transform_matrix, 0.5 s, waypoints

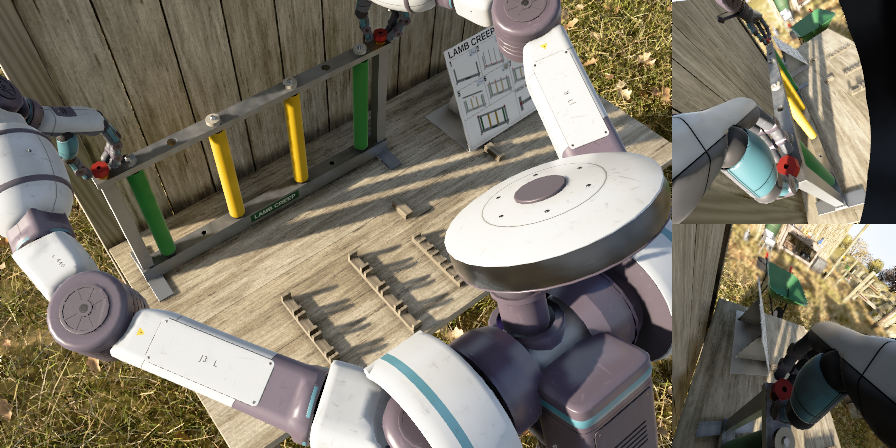R 895 -364 404, -1 0 -100, -42 -91 1, 29, tips 20 28 153, 34 78 155, 9 77 155. L 900 355 406, 0 1 -100, -14 99 1, 32, tips 21 -29 154, 34 -83 154, 8 -80 154. Base. Camera -99 435 1326, 51 -33 -80, -58 -82 -4
right matrix: 0.906 -0.424 -0.007 0.895 -0.424 -0.906 -0.003 -0.364 -0.005 0.005 -1.000 0.404; gripper: 0.029; thumb: 0.020 0.028 0.153; index: 0.034 0.078 0.155; middle: 0.009 0.077 0.155
left matrix: -0.990 -0.142 0.002 0.900 -0.142 0.990 0.005 0.355 -0.003 0.005 -1.000 0.406; gripper: 0.032; thumb: 0.021 -0.029 0.154; index: 0.034 -0.083 0.154; middle: 0.008 -0.080 0.154
base: 0.000 0.000 0.000

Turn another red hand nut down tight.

right matrix: 0.997 -0.077 -0.005 0.895 -0.077 -0.997 -0.001 -0.364 -0.005 0.001 -1.000 0.404; gripper: 0.043; thumb: 0.021 0.027 0.153; index: 0.034 0.089 0.154; middle: 0.009 0.089 0.154
left matrix: -0.556 -0.831 0.003 0.897 -0.831 0.556 -0.003 0.355 0.001 -0.004 -1.000 0.406; gripper: 0.042; thumb: 0.021 -0.027 0.153; index: 0.034 -0.089 0.154; middle: 0.008 -0.089 0.154
base: 0.000 0.000 0.001
